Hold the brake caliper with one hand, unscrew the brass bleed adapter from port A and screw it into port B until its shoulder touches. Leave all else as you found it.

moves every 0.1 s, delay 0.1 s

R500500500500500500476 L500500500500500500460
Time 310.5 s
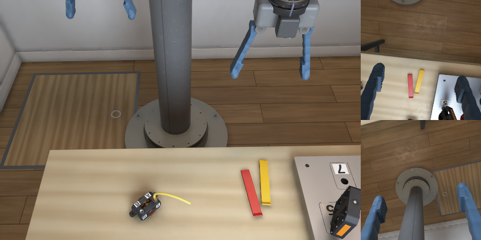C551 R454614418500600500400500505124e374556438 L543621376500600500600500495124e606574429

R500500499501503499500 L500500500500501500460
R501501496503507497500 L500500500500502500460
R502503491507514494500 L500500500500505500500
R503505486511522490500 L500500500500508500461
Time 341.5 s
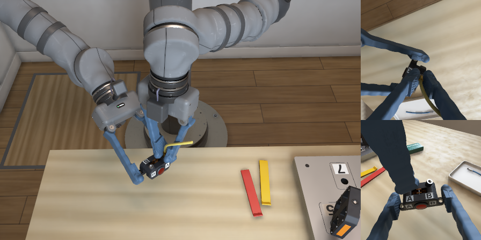C551 R486653340554544428427481434072e390584428 L490645343492598481591500459006e546606417

L500500500505434513500
L500499500505434513500
L500499500505435513500
L499499500505435513500
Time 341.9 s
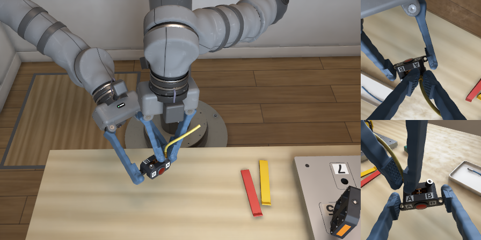C551 R486653340554544428427481434072e390584428 L491645343492598481592515536006e545607418

L500500500505435513500
L500500500505439512510
L500500500504457508507
L500500500502477504500
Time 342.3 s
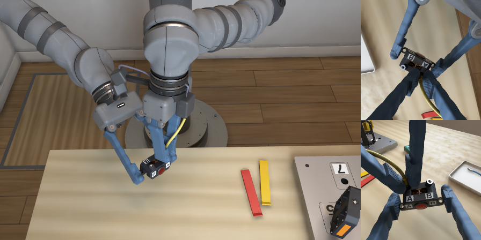C551 R486653340554544428427481434072e390584428 L490645343492598481538521590006e544608419

hold
hold
hold
L500500500500504499500
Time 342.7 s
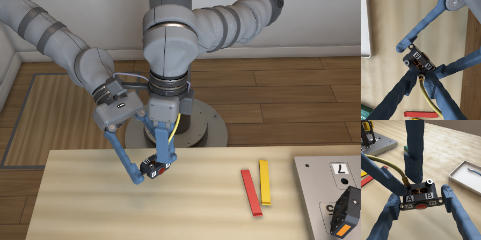C551 R486653340554544428427481434072e390584428 L490645343492598481518520596013e543609419

L500500500498522496500
L500500500497543492500
L500500500496558489500
L500500500495564488500
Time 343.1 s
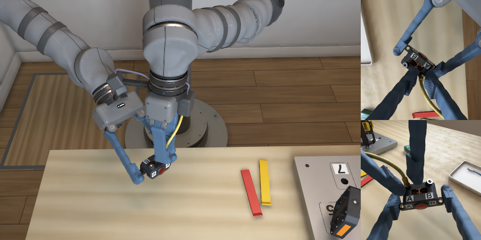C551 R486653340554544428427481434072e390584428 L490645343492598481539521590013e544608419

L500500500495565488500
L500500500495565488500
L500500500495565487500
L500500500495565487500
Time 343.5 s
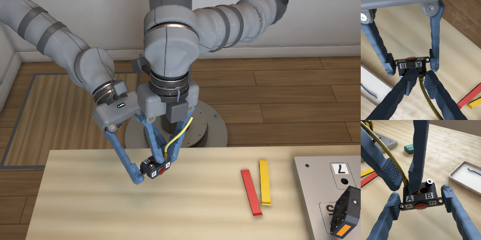C551 R486653340554544428427481434072e390584428 L490645343492598481592515535013e545607418

L501500500495565487500
L500500500495565488500
L500500500495565488500
L500500500495565487500
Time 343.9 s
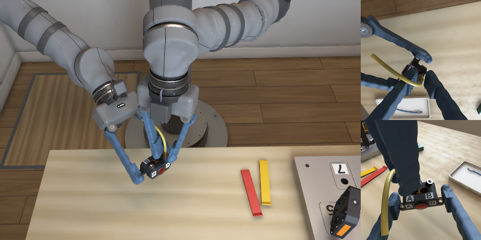C551 R486653340554544428427481434072e390584428 L490645343492598481591499459013e547605417

L500500500495566487500
L500500500495566487500
L500500500495565488500
L500500500495565488500
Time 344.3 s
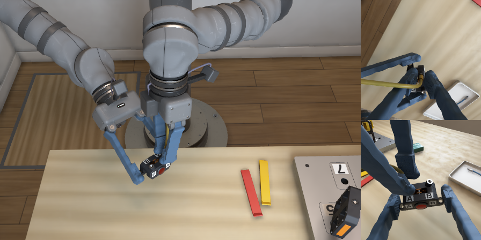C551 R486653340554544428427481434072e390584428 L490645343492598482534485407013e547604417

L500499500495565488500
L500499500495565487500
L500500500495565487500
L500500500495565488500
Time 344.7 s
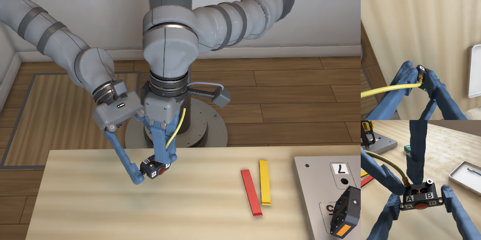C551 R486653340554544428427481434072e390584428 L490645343492598482457480412013e548603416

L500500500495565488500
L500500500495565488500
L500500500494565488500
L500500500494565488500
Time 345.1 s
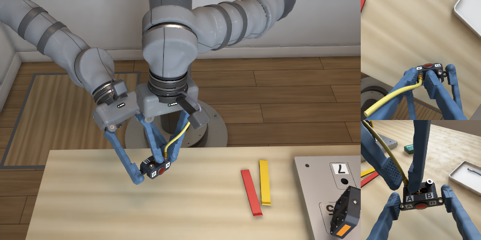C551 R486653340554544428427481434072e390584428 L490645343493598482405487470013e548603416

L501500500495565488500
L500500500495566487500
L500500500495566487500
L500500500495562488500
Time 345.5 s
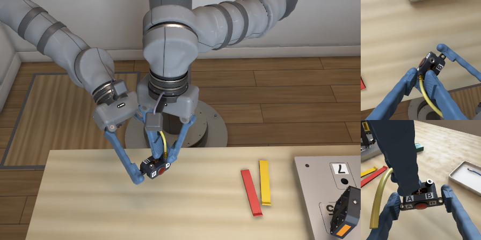C551 R486653340554544428427481434072e390584428 L491645343493598481411502546013e549602416

L500500500497543492500
L499500500498522496500
hold
L500500500500501500487
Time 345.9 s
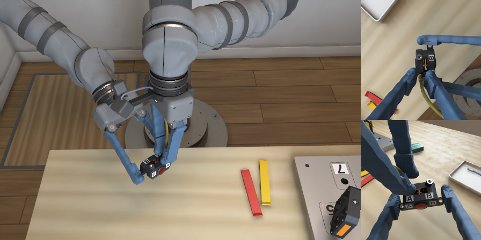C551 R486653340554544428427481434072e390584428 L490645343493598481451513586013e550602416

hold
hold
hold
hold
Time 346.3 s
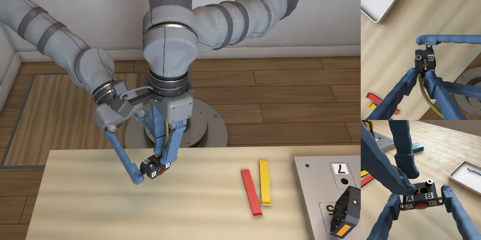C551 R486653340554544428427481434072e390584428 L491645343492598481452513587013e550602416

hold
hold
hold
L500500500501479504500e497503501
L500500500503457508500
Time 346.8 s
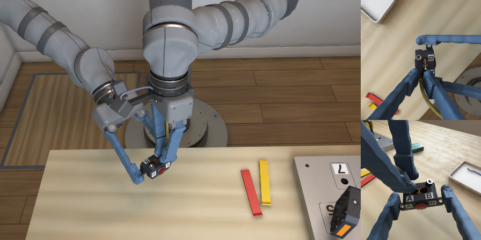C551 R486653340554544428427481434072e390584428 L490645343492598481452513587006e550602416

L500500500505440512500
L500500500505436512500
L500500500505435513500
L500500501505435512500
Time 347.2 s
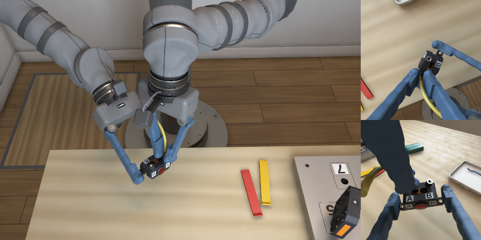C551 R486653340554544428427481434072e390584428 L491645343492598481411502545006e549603416

L499500501505435513500
L499499500505435513500
L499499500505435513500
L500499500506435513500
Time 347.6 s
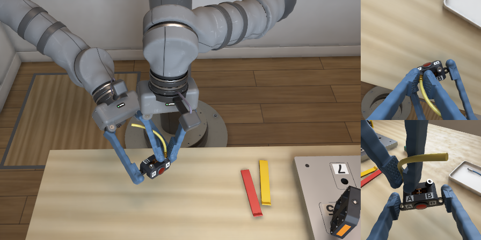C551 R486653340554544428427481434072e390584428 L491645343492598481406487469006e549603416

L500500501506435513500
L500500501505435513500
L499500500505435512500e495504502
L499500500505435512500
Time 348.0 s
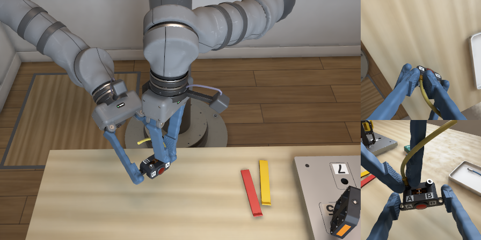C551 R486653340554544428427481434072e390584428 L491645343492598481458479412006e549604416

L499499500506435513500
L500499500505435513500
L500499500505435513500
L499500500505435513500
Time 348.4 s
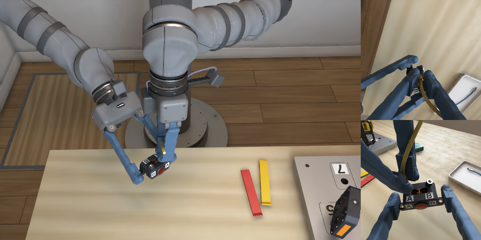C551 R486653340554544428427481434072e390584428 L491645343493598481535485408006e547605417

L499500500505435513500
L499500500506435513500
L500500500505435513500
L500500500505435513500
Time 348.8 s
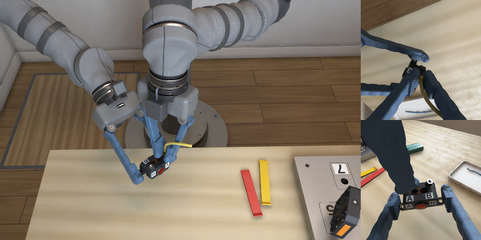C551 R486653340554544428427481434072e390584428 L490645343493598481591499459006e546606417

L500500500505435513500
L500499500505435513500
L500499500505435513500
L500499500505435513500
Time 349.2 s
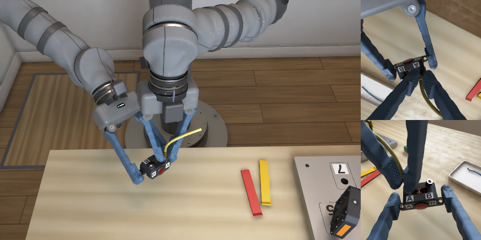C551 R486653340554544428427481434072e390584428 L491645343493598481592514536006e545607418

L500500500505435513500
L500500500505439512510
L500500500504457508507
L500500500502477504500
